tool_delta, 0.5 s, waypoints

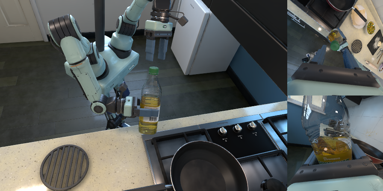R 99 649 482, 100 -1 -3, -3 -47 -88, 81. L 83 462 580, -1 88 -47, -74 -33 -59, 56. Camera 1702, 6 76 64, 100 -8 0

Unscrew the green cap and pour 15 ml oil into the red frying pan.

R501500500500500500497 L497499536500500500500
